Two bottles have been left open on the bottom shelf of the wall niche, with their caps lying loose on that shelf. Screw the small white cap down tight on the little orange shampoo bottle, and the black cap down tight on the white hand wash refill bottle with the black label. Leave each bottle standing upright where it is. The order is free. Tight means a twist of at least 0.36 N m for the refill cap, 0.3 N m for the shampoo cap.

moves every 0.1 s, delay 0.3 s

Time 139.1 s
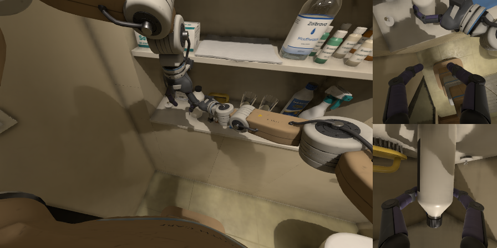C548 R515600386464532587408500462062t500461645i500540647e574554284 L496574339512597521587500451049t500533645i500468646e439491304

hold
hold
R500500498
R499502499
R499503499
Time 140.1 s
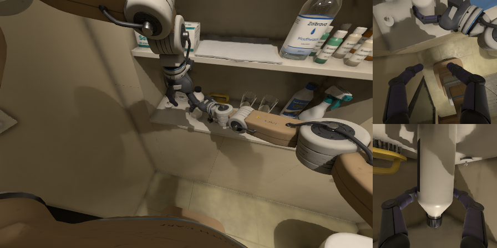C548 R515601387464532588408499462062t500461645i500540647e573555284 L497574339512597521587500451049t500533645i500468646e439491304

Rt500486500i500514500
Ri500512500
Rt500492500i500507500
R501498498
hold
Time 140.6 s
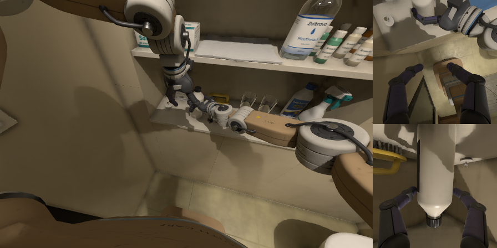C548 R515601387464532587408500462082t500450646i500549647e572555284 L497574339512597521587500451049t500533645i500468646e439491304

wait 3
R503498492 L501500500501500499500t500490500i500505500
R506497485 L503503501503500498500
R511497475 L505507502505500497500t500496500
R515496466 L507511504506500496500t500498500i500505500
R519497461e538490493 L509515507508500495500i500505500
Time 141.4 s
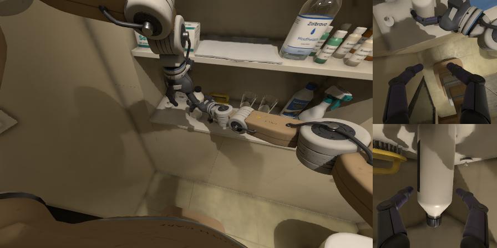C548 R515601386464532587408500462091t500446646i500553647e574555284 L497574340512597522587500451046t500531646i500468646e439491304

R523499462499499500500t500508501i500495500 L511518510511500494500t500498500
R529503465498499499500t500514501i500489500 L513522510513501493500t500488496i500518494
R535506467498498499500t500512500i500489500 L514524511514501493500t500496499i500506498
R539509470498498499500i500489500 L515525512514501492500t500489497i500516495
R541510473497498499500i500488500e535497480 L516525513514501492500t500506503i500492504
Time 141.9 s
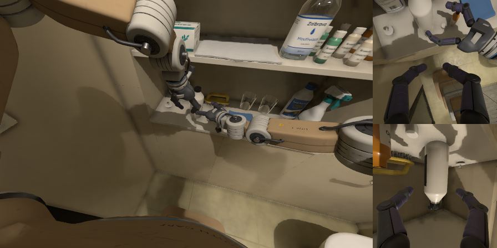C548 R523601370464533587407500462089t500447646i500552647e592550281 L501581344519592533587500451032t500524646i500476646e438495307

R543511474497498499500t500502500i500488500e534494478 L517527515514501492500i500491503
R543511475497497499500t500509500i500495500e535499473 L517527516513502492500
R543511475497497498500t500510500i500495500e533505470 L519526516512503492500
R543511475497497498500t500504499i500492498e531504467 L519526517512503493500e504542514
R539510477498498499500t500514497i500474493e527505468 L520526517511503493500e501549515
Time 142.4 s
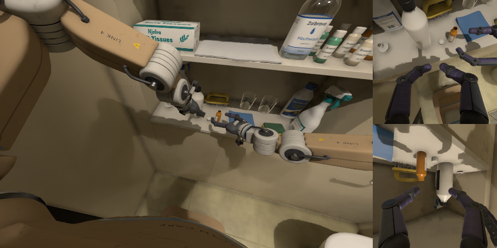C548 R543605355462538585408499460059t500459646i500535647e611548271 L509594352531579553586500450021t500520645i500482646e443506313

R533509480498498499500t500506499i500492498e521505472 L519526518510504493500e498549512
R522506486498499499500t500516497i500483495 L518525517510504493500e501543507
R514503491t500495502i500513504 L517525517510504494500e502542505
R506500495 L515521514508503494500e501541501
L512517512507502495500e503535499
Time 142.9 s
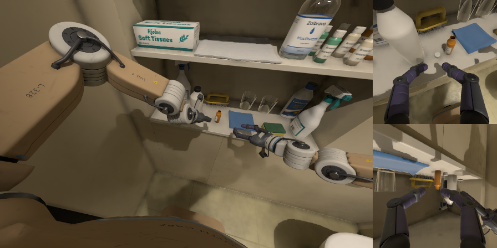C548 R563611343460542581410500456025t500475644i500517643e626550255 L520608361542564564584500445029t500523646i500477646e446526319

R500499499 L508510508505502496500e505523498
Ri500502500 L505505504504502498500e505513498
L502502502
L500500500
hold
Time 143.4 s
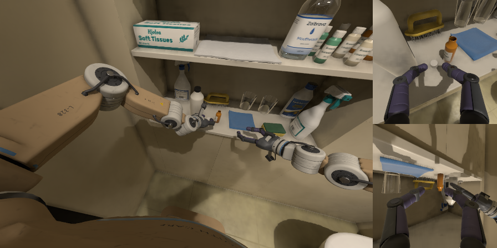C548 R567613341460544581410500456041t500471646i500529647e628550251 L528618368550552570581500442029t500523646i500477646e447544320

hold
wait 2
R498498500 L498498500
R497499500
R497499500
L498499499
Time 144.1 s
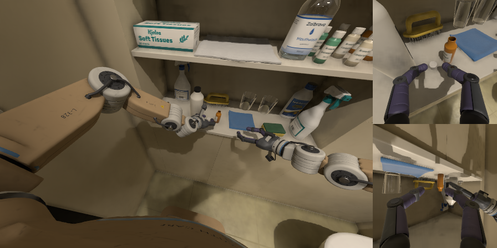C548 R567613341460544581410500456042t500470646i500529647e628550251 L529619369551550570581501441029t500523646i500477646e448545320

hold
R499498499
L499500501
L501503504
L502507507
L504512510
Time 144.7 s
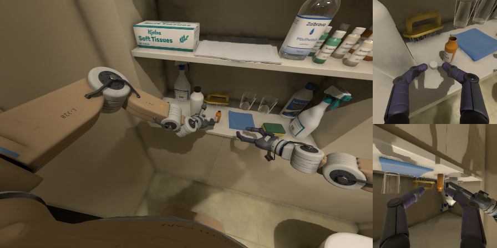C548 R567613341460544581410500456042t500470646i500529647e628550252 L528619369551550570581501441029t500523646i500477646e447545320

L504513511
L503511508500500499500
L501508504
L500506502
L500502501
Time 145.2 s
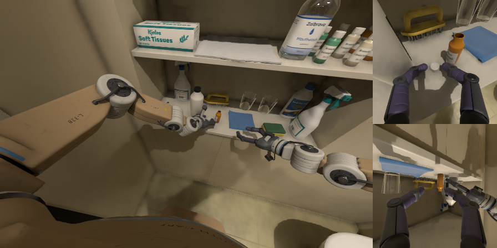C548 R567613341460544581410500456042t500470646i500529647e628550252 L530624374551550570581501441029t500523646i500477646e451550318

hold
hold
Lt500494500i500504501
hold
Lt500494500i500505500
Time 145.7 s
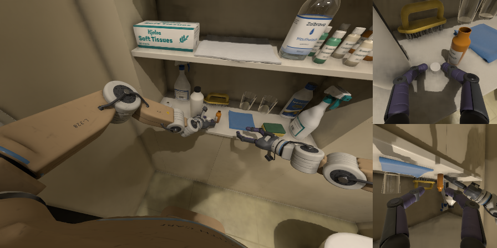C548 R567613341460544581410500456042t500470646i500529647e628550252 L531627375551550570581500441029t500523646i500477646e453553317

Lt500494500i500506500
Lt500499499i500502499
Lt500494497i500510496
Lt500489495i500518493
Lt500484493i500523490
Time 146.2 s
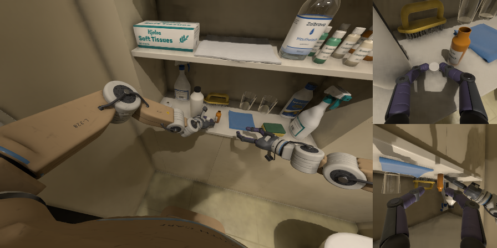C548 R567613341460544581410500456042t500470646i500529647e628550252 L531627375551550570581500441019t500517647i500481647e453553317

hold
hold
L497495496
L495489494t500486494
L493481491
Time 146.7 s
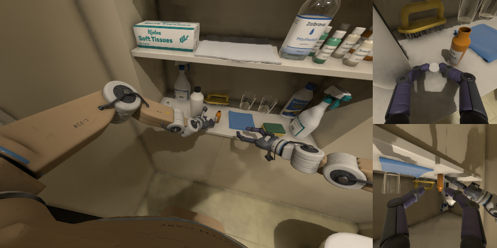C548 R567613341460544581410500456042t500470646i500529647e628550252 L531627375551550570581500441016t500515645i500483646e453553317

L493476488
L497473485500499500500
L502471485
L509472485500498500500
L514473486500497500500
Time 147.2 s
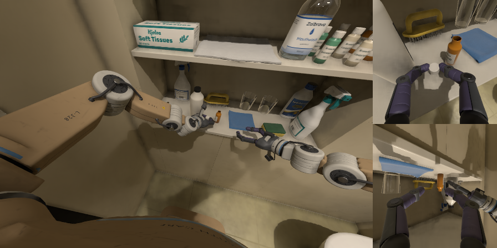C548 R567613341460543581410500456042t500470646i500529647e628550252 L529620371551550570581500441016t500515645i500483646e449547319

L516476487500497500500
L513480489500498500500
L509484491500498500500
L506489494
L502494497
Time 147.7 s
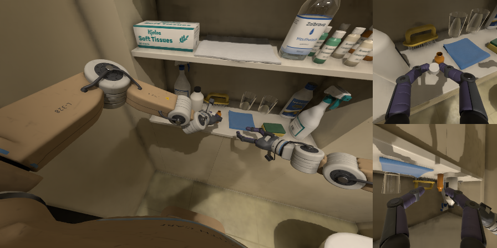C548 R567613341460544581410499456042t500470646i500529647e628550252 L535607365548550572583500444016t500515645i500483646e450540319

hold
hold
L501499502
L503501506
L507503511
L509504515
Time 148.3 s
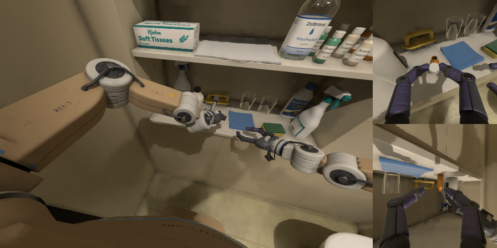C548 R567613341460544581410500456042t500470646i500529647e628550252 L537604363547550573584500445016t500515645i500483646e453539319

L509503516
L509502515
R498498499500499500500 L506501510
L503501506
hold
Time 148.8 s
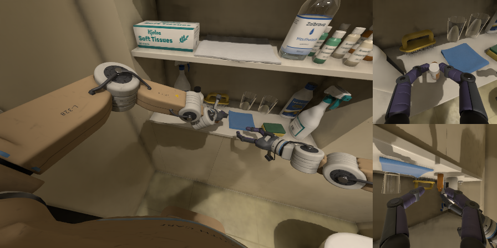C548 R567613341460544581410500456042t500470646i500529647e628550252 L541606369547550573584500445016t500515645i500483646e457541317

hold
hold
L499498499
hold
L499500499
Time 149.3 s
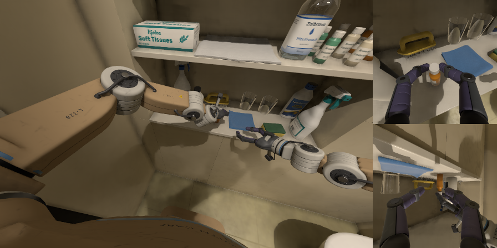C548 R567613341459544580411499455042t500470646i500529647e628550252 L544607373547550573584500445016t500515645i500483646e460543316

L499501499
L499502499
L499502499
L498503499
L498504499
L499498499
hold
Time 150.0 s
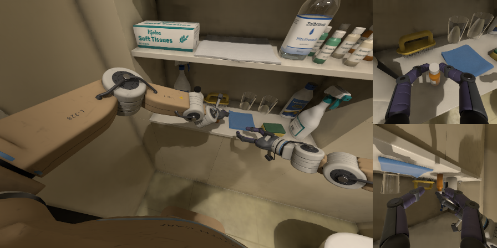C548 R567613341459544580411499455042t500470646i500529647e628550252 L544608373547550573584500445016t500515645i500483646e460544316

L498498499
hold
hold
hold
hold
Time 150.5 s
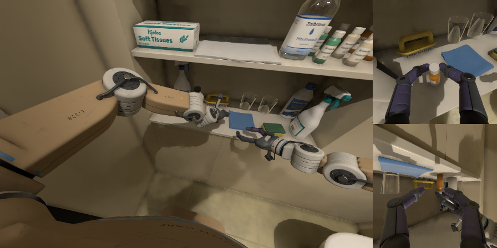C548 R567613341459544580411499455042t500470646i500529647e628550252 L544608373547550573584500445015t500515645i500483646e460544316

L498498499
L498496499
L498496499
L498497499
L498500498
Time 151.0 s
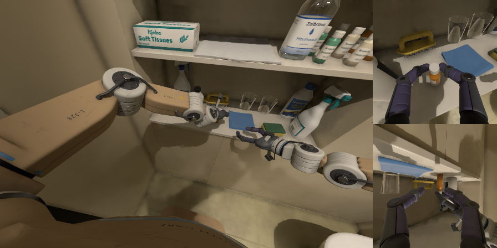C548 R566613341459544580411499455042t500470646i500529647e628550252 L544608373547550573584500445016t500515645i500483646e460544316

L498502498
L499503499
L499503499
L499504499
L498504499
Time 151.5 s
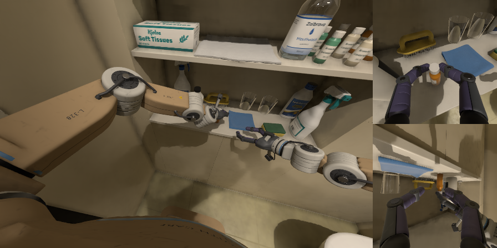C548 R566613341459544580411499455042t500470646i500529647e628550252 L543608373547550573584500445016t500515645i500483646e460544316

L498498499
hold
hold
hold
hold
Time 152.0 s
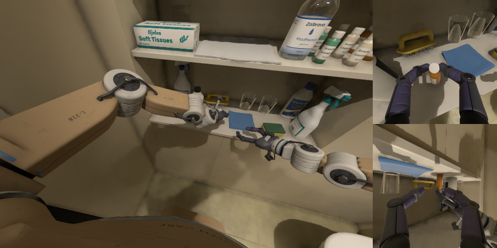C548 R567613342459544580411499455042t500470646i500529647e628550252 L544609373548550573584500445015t500515645i500483646e460544316

hold
L499497499498500502500t500489496i500517494
L499496500495500503500t500492497i500511496
L499496500492501505500t500494498i500509497
L499496501490502507500
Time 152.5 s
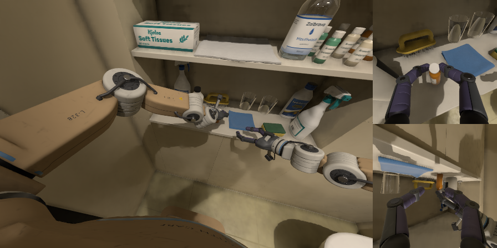C548 R567613341459544580411499455042t500470646i500529647e628550252 L544609373547550573584500445015t500515645i500483646e460544316

L499496500489502507500
L499496500489502507500
L499497500492501505500
L499497499495500503500
hold
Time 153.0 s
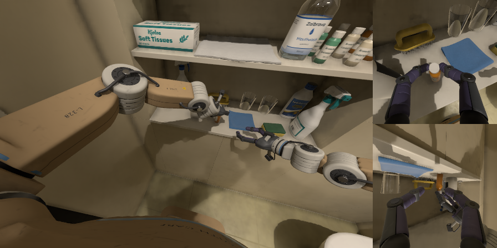C548 R567613341459544580411499455042t500470646i500529647e628550252 L544608373544564564582500443017t500516646i500482646e463541315

hold
hold
L498500498505500497500
L497501497510500494500
L496501497513500491500t500493498i500511497
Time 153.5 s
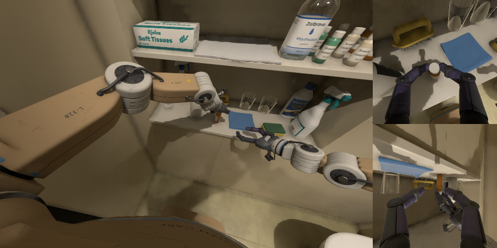C548 R566613341459544580411499455042t500470646i500529647e628550252 L544608373541571558582500443017t500516646i500482646e466539313

L497501497513500490500t500491497i500513496
L497500498510500492500t500489496i500515495
L498499498507500495500t500488495i500518493
Lt500487495i500519493
Li500520492
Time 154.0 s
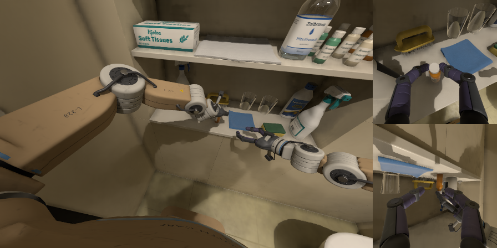C548 R566613341459544580411499455042t500470646i500529647e628550252 L543608373547556568582500443017t500516646i500482646e460542316

hold
Lt500487494
Lt500486494i500521491
hold
Li500522491
L499498500t500486494
L500498500
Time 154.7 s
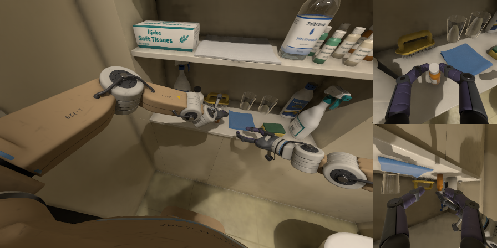C548 R567613341459544580411499455042t500470646i500529647e628550252 L543608373549550571582500443015t500515645i500483646e459543316

L500499500
hold
L499500500
L499500499
L499501499
L498501499
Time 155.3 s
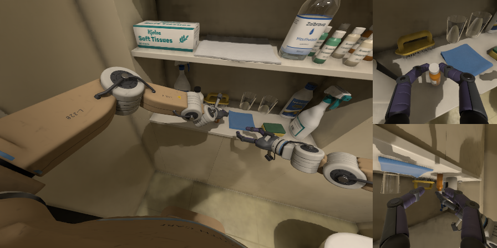C548 R566613341459544580411499455042t500470646i500529647e628550252 L544608373549550571582500443015t500515645i500483646e459543316

L498501498
L498502498
L498502498
L498502499
hold
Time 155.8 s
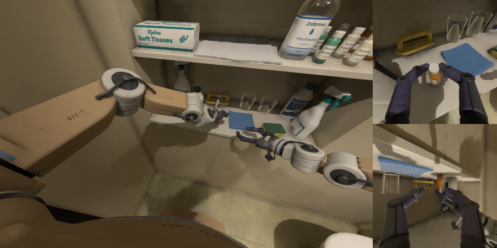C548 R567613341459544580411499455042t500470646i500529647e628550252 L544610373549550571582500443015t500515645i500483646e459544316

L499498499
hold
hold
hold
hold
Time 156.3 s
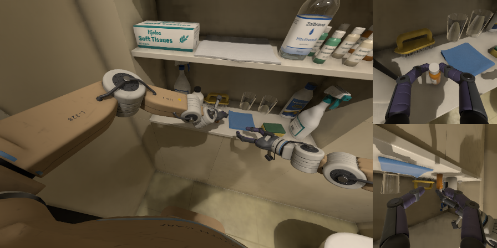C548 R567613341459544580411499455042t500470646i500529647e628550252 L544610373549550571582500443015t500515645i500483646e459545316

hold
L498501499
L498503499500502500500
L498503499500508500500
L497503500500515500500
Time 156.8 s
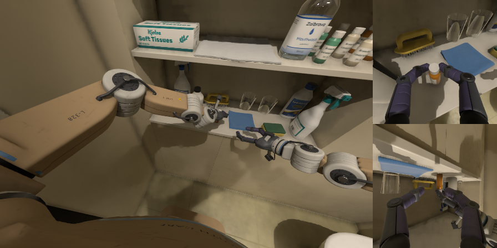C548 R566613341459544580411499455042t500470646i500529647e628550252 L544610373549550571582500443015t500515645i500483646e459545316

L496503500500519500500
L496502500499520500500
L497503500499521500500
L497503500500521500500
L496502500500520500500
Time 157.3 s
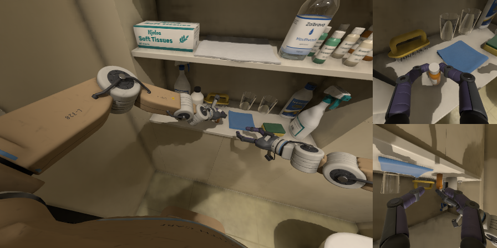C548 R567613342459544580411499455042t500470646i500529647e628550252 L544611373561549562571500430015t500515645i500483646e455543318

L496502500500519501500
L497500499500512501500
L497498498t500489496i500516494
L498498498499502500500t500496499i500506499
L498498499t500501500i500499500
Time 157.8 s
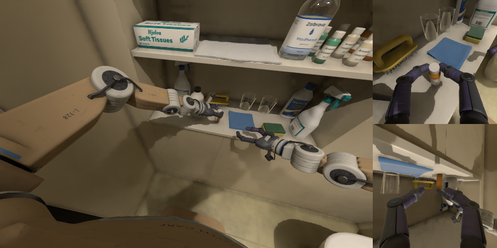C548 R567613342459544580411499455042t500470646i500529647e628550252 L544611373578549538543500410015t500515645i500483646e450545319

L498499499500500500500t500503500i500497500
Lt500505499i500496499
Lt500510500i500492500
Lt500508500i500494500
hold
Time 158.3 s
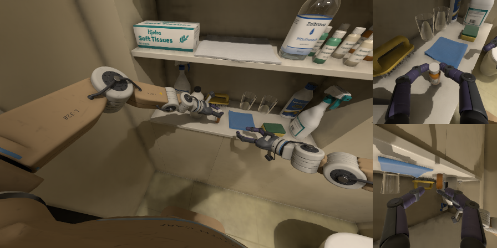C548 R567613341459544580411499455042t500470646i500529647e628550252 L544610373580550534539500408019t500517646i500481647e449545319

R498498500 L499497498t500501500
R495499504 L498495498500498500500
R490500510 L497492497499494501500
R482502518 L495489496498490503500
R476503525 L494487494498487504500
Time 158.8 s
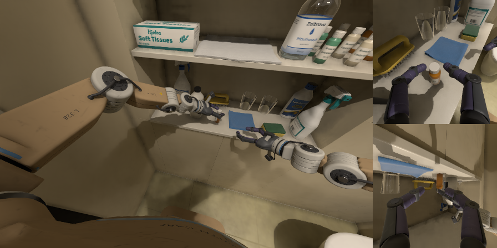C548 R567613341459544580411499455042t500470646i500529647e628550252 L544610373580550534539500408035t500526646i500474646e449545319

R473503530 L492486491497486505500
R472503531 L490486489496486505500
R476503528 L490487488496486505500
R479502526e472505522 L490488487496486505500
R485502521e476504518 L490489487495486505500
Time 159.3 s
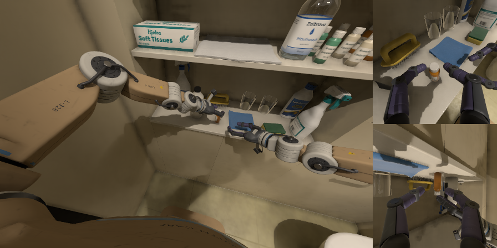C548 R558615352459543580411499455042t500470646i500529647e620553262 L541606371570555545555500416035t500526646i500474646e449535320

R489502517e480504513 L490489488495486505500
R493502511 L492492490497490504500
R495500507 L495493493498493503500
R497499503 L497497496499496502500
hold
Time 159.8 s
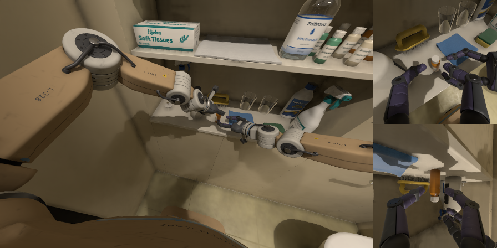C548 R549617365459544580411499455042t500470646i500529647e608556271 L536601366553564556573499432035t500526646i500474646e451526318

hold
hold
hold
hold
R500498499
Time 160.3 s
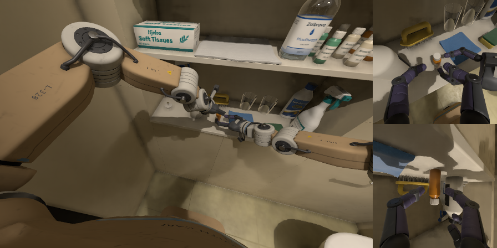C548 R547618367459544580411499455042t500470646i500529647e605557273 L535600364547566558578500437035t500526646i500474646e454524317

L499499498
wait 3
R498500501 L498498498499499501500t500503500i500498500
R496501504 L497498497497498501500
R494503508 L494498494496497501500t500502500
R492503510 L491498493494496502500
R493503508 L490497491493495503500
R495501504t500505500i500494500 L489496490492494503500
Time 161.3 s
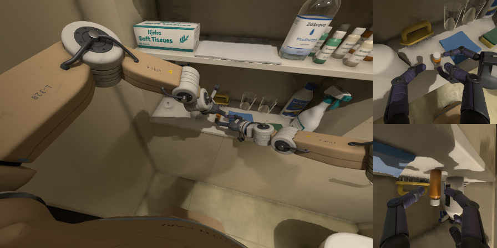C548 R547618368459544580411499455042t500470646i500529647e604557273 L534600364546568557578500438038t500528646i500473646e454523316

R498500501 L489497489491494504500
Rt500505500 L489497490491494504500
Rt500505500i500494500 L489497490492494504500
Rt500505500i500494500 L489497489492494504500
R499498499t500505500i500494500 L489497489491494504500
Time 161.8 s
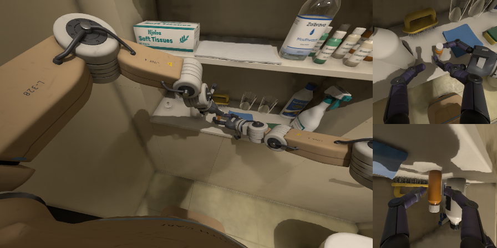C548 R545620372459544580411499455035t500474646i500525647e600559275 L529599359537577552584496445040t500529646i500472646e454520316

R499498500t500505500i500494500 L489497490491494503500
Rt500507498i500490497 L489497490491494503500
Rt500519491i500471486 L488497490492494504500
R499499499t500530483i500457472 L489497489491494504500
Rt500533481i500454468 L489497489491494504500
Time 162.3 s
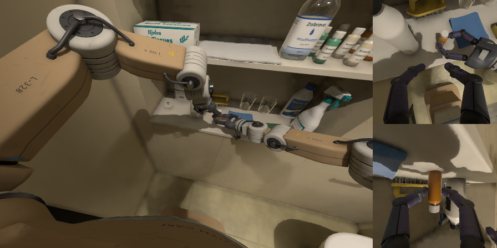C548 R544620372459544580411499455024t500479647i500520647e599559275 L524599354527586543589494455040t500529646i500472646e455518315

R499498499i500453468 L489498490491494504500
L489498490492494503500
L492498493495496502500
L496498497
hold
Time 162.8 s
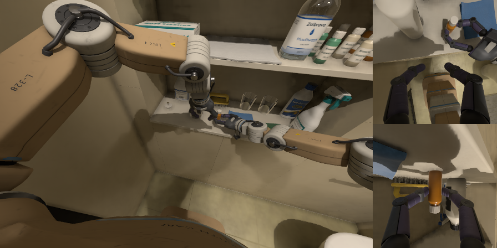C548 R544620372459544580411499455019t500482645i500518646e599559275 L518598349517593531594494466040t500529646i500472646e456516314

hold
R499496498 L496498496497498501500
R499493497 L492498493494496502500
R497489494 L488497489492494503500
R494487491500499500500 L485497487490492504500
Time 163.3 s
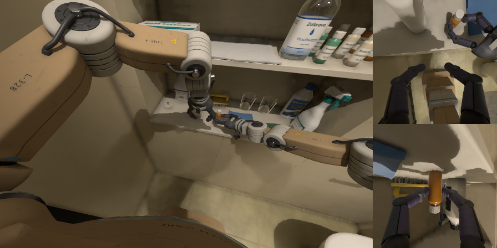C548 R544620372459544580411499455019t500482645i500518646e599559275 L516598348515595528595494470040t500529646i500472646e456516313

R486488484500496500500 L483497486488491505500e508497496
R478491479500494500500 L484498486487492505500e510495494
R471494475500493500500 L486497487488492505500e509495494
R468497472500492500500 L487497488490490504500e508496495
R468498471500491500500 L491498493494477502500e506501498
